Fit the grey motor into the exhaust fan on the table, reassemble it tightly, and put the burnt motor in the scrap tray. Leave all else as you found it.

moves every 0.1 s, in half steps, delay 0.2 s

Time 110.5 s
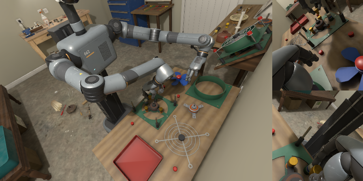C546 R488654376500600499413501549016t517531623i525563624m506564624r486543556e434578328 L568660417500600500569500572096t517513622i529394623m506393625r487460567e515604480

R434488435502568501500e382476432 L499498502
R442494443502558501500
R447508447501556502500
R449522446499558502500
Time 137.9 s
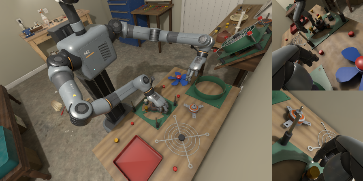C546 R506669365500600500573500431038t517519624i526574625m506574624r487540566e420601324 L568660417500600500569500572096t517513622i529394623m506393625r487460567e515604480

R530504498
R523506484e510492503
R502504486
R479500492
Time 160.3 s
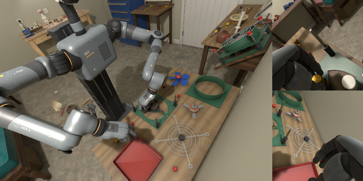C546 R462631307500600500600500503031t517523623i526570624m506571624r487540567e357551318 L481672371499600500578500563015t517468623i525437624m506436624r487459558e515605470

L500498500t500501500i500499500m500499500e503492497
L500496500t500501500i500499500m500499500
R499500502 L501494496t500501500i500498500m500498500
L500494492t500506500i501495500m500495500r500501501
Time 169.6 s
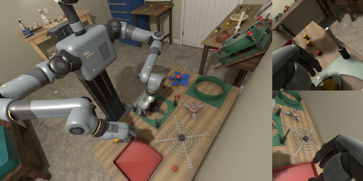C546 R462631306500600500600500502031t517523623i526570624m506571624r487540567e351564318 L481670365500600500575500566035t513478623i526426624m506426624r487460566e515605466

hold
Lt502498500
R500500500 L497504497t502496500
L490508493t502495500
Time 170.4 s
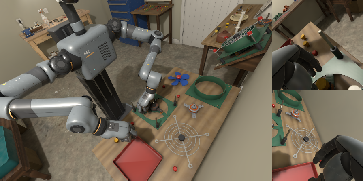C546 R462630307500600500600500502031t517523623i526570624m506571624r487540567e351563318 L479670368500600501575499566041t517483624i526426624m506426624r487460566e515605468

L469500485t501490499e497502480
L477500470t501487499
L493498460t498484498
L511498462t494484498
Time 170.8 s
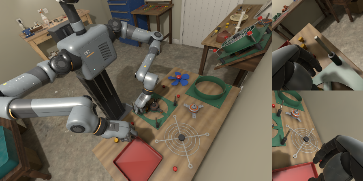C546 R463630307500600500600500502031t517523623i526570624m506571624r487540567e352563318 L474671368500600501575499566048t519490624i526426624m506426624r487460566e514606466

L531498472t492490498
L535500494t494498499
R503498503 L532498511t497502500
L520498525t499506501
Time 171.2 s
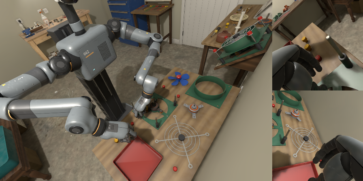C546 R462631306500600500600500502031t517523623i526570624m506571624r487540567e351563318 L476671361500600501575500566030t517472622i526426624m506426624r487460566e514606461

L508500529t501508502
L493502529t503509502
L479502527t505508501
L468500516t507503501
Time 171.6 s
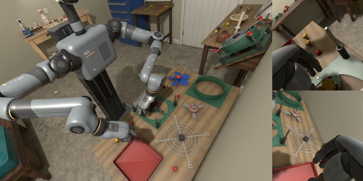C546 R462630307500600500600500502031t517523623i526570624m506571624r487540567e351563318 L480671365500600500575500566035t512478623i526426624m506426624r487460566e515605466

L465498500
L469498485t504496500
R497502497 L477500472t502492500
L492498464t499490499
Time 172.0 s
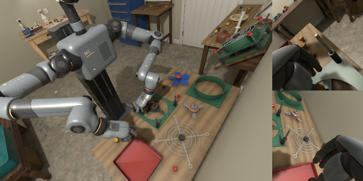C546 R463630307500600500600500502031t517523623i526570624m506571624r487540567e352563318 L475671368500600500575500566046t519489624i526426624m506426624r487460566e514606467

L507498462t496488499
L525496470t491490499
L537498486t489496499
L536502506t491503500
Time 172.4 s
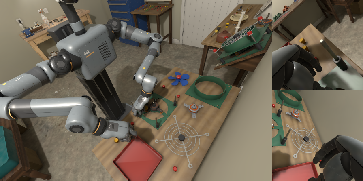C546 R462630307500600500600500502031t517523623i526570624m506571624r487540567e351563318 L472671363499600501575500566036t526479623i526426624m506426624r487460566e513607462

R505500504 L529502521t495506501
L514500531t497507501
L501498532t500507501
R498498499 L502496528t503506501
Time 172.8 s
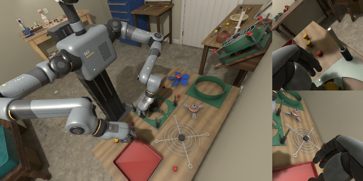C546 R463631307500600500600500502031t517523623i526570624m506571624r487540567e352564318 L480671364500600500575500566033t513476623i526426624m506426624r487460566e514606465

L505494520t504503501e507488519
L505494510t503501500
L503498503t502499500
Lt502499500
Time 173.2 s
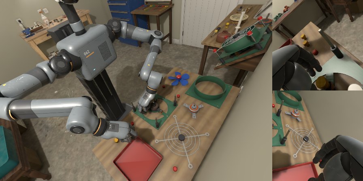C546 R463630307500600500600500502031t517523623i526570624m506571624r487540567e352564318 L481670369500600500575500566039t514482624i526426624m506426624r487460566e515604469

R498500499 Lt501499500
hold
hold
hold
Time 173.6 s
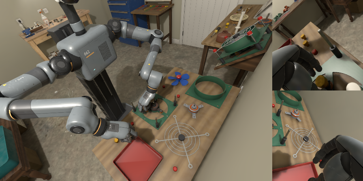C546 R462630307500600500600500502031t517523623i526570624m506571624r487540567e351564318 L481670369500600500575500566038t517481624i526426624m506426624r487460566e515604469

L496502486
L490506478
L483506495
R502500501 L476502512
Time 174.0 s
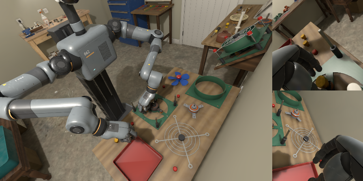C546 R462630307500600500600500502031t517523623i526570624m506571624r487540567e351563318 L481670368500600500575500566038t517481624i526426624m506426624r487460566e515604468

L468500509
L464500496t502493499
R496500499 L466500480t503490499
L479498467t502486499
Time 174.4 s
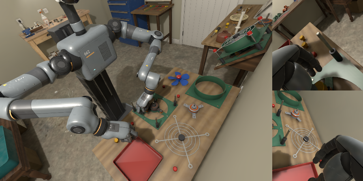C546 R463630307500600500600500502031t517523623i526570624m506571624r487540567e352564318 L476671368500600500575500566046t515489624i526426624m506426624r487460566e515606467

R497502495 L499498460t498483499
L521498464t494484498
L537500482t492492499
R504500501 L536502504t495498500
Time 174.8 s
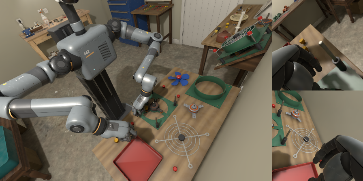C546 R462630307500600500600500502031t517523623i526570624m506571624r487540567e351564318 L472670364500600501575500566037t524479623i526426624m506426624r487460566e514607463

R503498505 L527500522t499505501
L516498532t500508501
L499500533t502510501
L487500532t504510501
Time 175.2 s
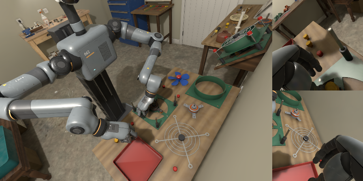C546 R463631307500600500600500502031t517523623i526570624m506571624r487540567e351564318 L479671363500600500575500566029t515471622i526426624m506426624r487460566e514606463

L495496524t506506501
L511492514t506501500
L513494504t502498500
Lt499497500
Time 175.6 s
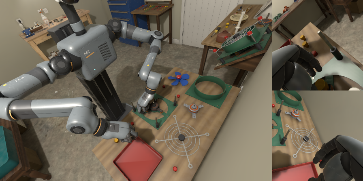C546 R463630307500600500600500502031t517523623i526570624m506571624r487540567e352564318 L480670369500600500575500566042t517484624i526426624m506426624r487460566e515605469

Lt498497500
R498500499 L498500499
L499500498
L507500483
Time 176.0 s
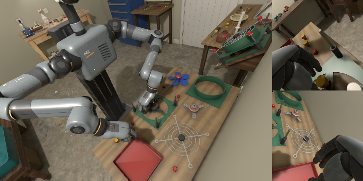C546 R463631307500600500600500502031t517523623i526570624m506571624r487540567e352564318 L481669369500600500575500566039t517482624i526426624m506426624r487460566e515604469

L511502468
L495504467
L478506477e497502476
R501498502 L485504502
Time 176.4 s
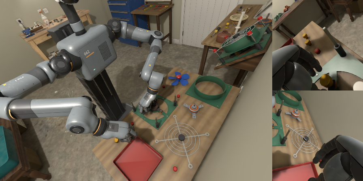C546 R462631307500600500600500502031t517523623i526570624m506571624r487540567e351564318 L482670364500600500575500566038t517481623i526426624m506426624r487460566e514605464

L500500523
L495500532t502499500
L481502530
L469500514t504497500
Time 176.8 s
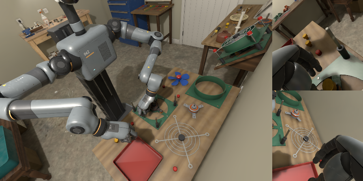C546 R463631307500600500600500502031t517523623i526570624m506571624r487540567e352564318 L480670364500600500575500566039t514481623i526426624m506426624r487460566e515605465

L466498501t504495500
R497500497 L485496508t503492500
L508492517t502489499
R498500499 L527492506t500491499
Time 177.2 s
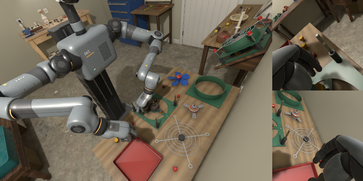C546 R463630307500600500600500502031t517523623i526570624m506571624r487540567e352564318 L475671369500600500575500566045t518487624i526426624m506426624r487460566e515605469

L535498494
L522500490t498501500
R502500501 L507500496
Lt499503500
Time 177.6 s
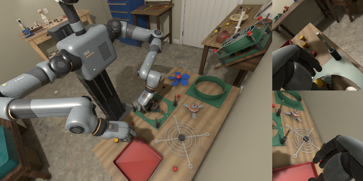C546 R462630307500600500600500502031t517523623i526570624m506571624r487540567e351563318 L481670369500600500575500566034t518477623i526426624m506426624r487460566e515604469

hold
hold
R500500500
L501502502500512500500t500497500i500504500m500504500
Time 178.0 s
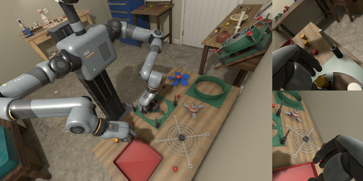C546 R462630307500600500600500502031t517523623i526570624m506571624r487540567e351564318 L481670369500600500575500566037t517480623i526426624m506426624r487460566e515604469

L500504508500532500500t500493499i500503500m500503499
L502504509500558500500t500499500i500501500m500501500
L503502505500584500500t500498500i500501500m500501500
L501498498500598500500t501487498i499507499m500507499r500500498
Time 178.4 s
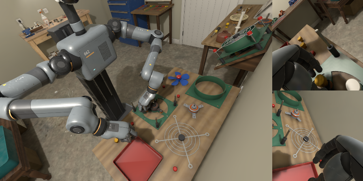C546 R463630307500600500600500502031t517523623i526570624m506571624r487540567e351564318 L481670370500600500582500557032t517477623i526429624m506428624r487460566e515604468

L501498496500604500500t502476493i499512497m500512496r500500497
L501498496502604501500t502475492i499514497m500513496r500500497e475482399
L499498498502604499500t498510502i500495501m500496502r500500502
L497498497501592498500t498512502i501494501m500495502
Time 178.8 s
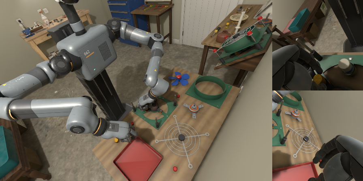C546 R463631307500600500600500502031t517523623i526570624m506571624r487540567e351564318 L482671370500600499598500480016t518467622i525435623m506434623r487460564e511602445

L497498497501572498500t498513502i501493501m500494502
L500500500501542498500t500490498i500504500m500504499r500499500
L501502502500512500500t502474493i499512497m500512496r500500497
L502502501500494500500t500494500i500503500m500505500r500500501
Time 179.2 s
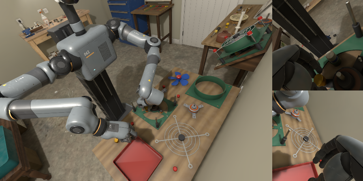C546 R462630307500600500600500502031t517523623i526570624m506571624r487540567e351564318 L482670370500600500568500427033t516478624i526429624m506429625r487460566e506600433

L499502502502488501500t501503501m500498501
L499502502501478498500t502491498i500504499m500504499r500500501e507498512
L499502502501460498500t503478492i499510497m500510496r500500497
L499500502500434500500t503472489i499513496m500513495
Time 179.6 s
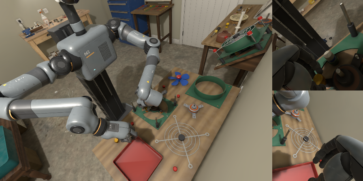C546 R463630307500600500600500502031t517523623i526570624m506571624r487540567e351564318 L482670370499600500570501428021t516471623i525433624m506434624r487460567e506600433

L499500504499406502500m500512495r500500497e533512579
L499500504498390499500t504473489i499514496m500513495r500500497
L497500503498388499500r500500497
L498500501500390500500r500500497
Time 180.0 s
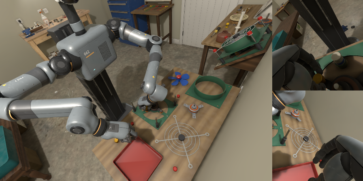C546 R463631307500600500600500502031t517523623i526570624m506571624r487540567e351564318 L482671370500600500598500481016t516468622i525435624m506436624r487460563e513602450

R498500499 L498500501500392500500i499513496r500500497
L498502499498398499500
L498502499498402499500r500499498
L496502499498404499500
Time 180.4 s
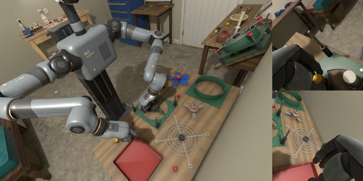C546 R462630307500600500600500502031t517523623i526570624m506571624r487540567e351564318 L482671370501600501580499560016t516468623i525436624m506436624r487460559e516604470

L496502499498402499500
L497502497498398499500r500499499
R500500500 L497504497499392498500
L499504498501388498500
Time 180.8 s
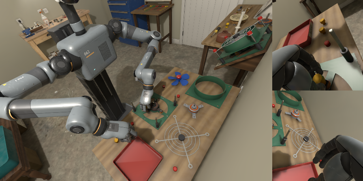C546 R462630307500600500600500502031t517523623i526570624m506571624r487540567e351564318 L481670370499600501518500598016t516468623i525436624m506436624r487459558e508617481

L499504496501386498500
L502504494501384498500
L503504497501400498500
L502504499501426498500t505475490i499511496m500511495r500499499
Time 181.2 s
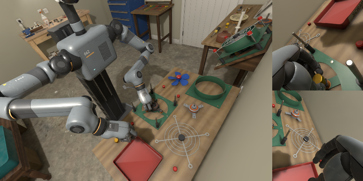C546 R462630307500600500600500502031t517523623i526570624m506571624r487540567e351564318 L481670370499600500448500585016t516468623i525436624m506436624r487458557e494632478

L502504499502460499500t502488497i500505499m500505498
L502502499502492499500t500501500i500499500m500500501r500501500
L502502499502508499500t500501500m500499500r500501501
L502502501502512499500t500501500i500498500m500498500
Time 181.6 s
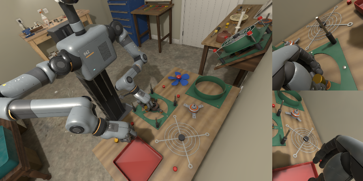C546 R462630307500600500600500502031t517523623i526570624m506571624r487540567e351564318 L481670369499600499410500544017t515469623i525436624m506436624r486457556e482641467

L500500500502528501500t500501500i500498500m500498500e525486520
L500500500500550500500t500503500i500496500m500496500
R502500501 L501500502500576500500i500498500
L501498504500600500500t500502499m500499499e574440559
